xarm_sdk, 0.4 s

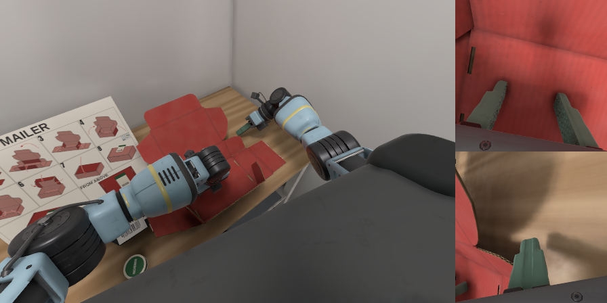R 626 -312 37, 23 67 -71, 45 -72 -53, 0. L 457 -102 17, 25 5 -97, 19 -98 0, 59. Base. Head -25 52. Camera 144 -31 614, 56 -26 -79, -42 -91 0
right.set_servo_cartesian([625.8, -311.6, 37.3, -143.1, -28.0, 12.8])
right.set_gripper_position(0)
left.set_servo_cartesian([456.9, -102.0, 16.7, -179.9, -14.5, 10.8])
left.set_gripper_position(459)
base.move(0.0, 0.0, 0.0)
head.move(-25.1, 51.9)

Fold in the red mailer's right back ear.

right.set_servo_cartesian([604.6, -291.1, 32.3, -134.8, -24.2, 11.9])
right.set_gripper_position(2)
left.set_servo_cartesian([457.4, -100.9, 5.1, -179.6, -14.3, 10.8])
left.set_gripper_position(466)
base.move(-0.1, 0.0, 0.0)
head.move(-25.0, 51.9)
